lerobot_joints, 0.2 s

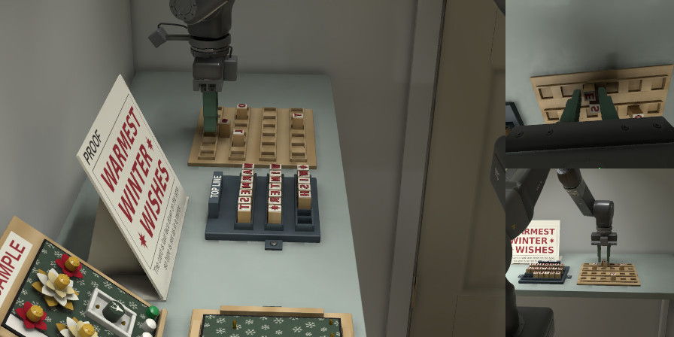R joints 18 61 66 0 53 -18, 619 -254 39, 0 1 -100, 0 -100 -1, 27. Torso joints 485. Base. Camera 501 1077 597, 3 -90 -44, -100 -4 1
{"j1.pos": 18.4, "j2.pos": 60.7, "j3.pos": 66.0, "j4.pos": 0.3, "j5.pos": 53.3, "j6.pos": -18.4, "grip.pos": 25, "t1.pos": 485.2, "forward.pos": 0.0, "left.pos": 0.0, "turn_left.pos": 0.0}

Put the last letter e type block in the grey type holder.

{"j1.pos": 18.4, "j2.pos": 61.0, "j3.pos": 66.0, "j4.pos": 0.3, "j5.pos": 53.1, "j6.pos": -18.4, "grip.pos": 9, "t1.pos": 485.2, "forward.pos": -0.1, "left.pos": 0.0, "turn_left.pos": 0.0}
